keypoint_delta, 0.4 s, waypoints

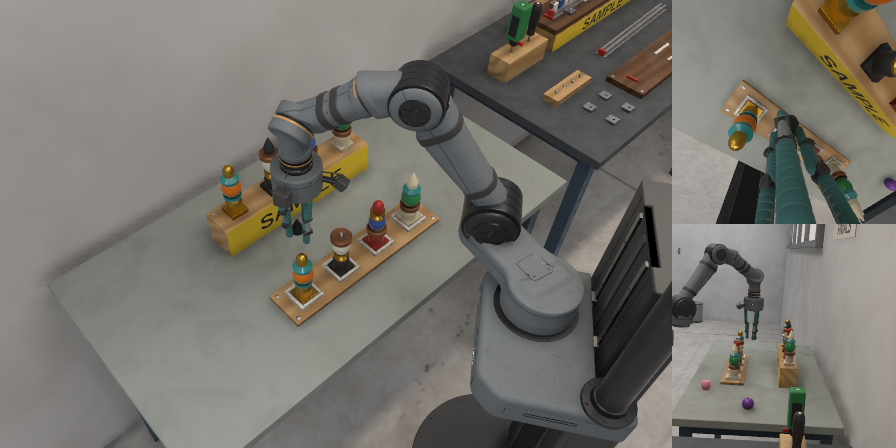R -78 1036 865, -1 100 1, -57 -1 82, 31. Base. Camera 2027, 0 76 65, 100 0 0

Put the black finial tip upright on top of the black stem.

R541483499513500518491501481 B500500500
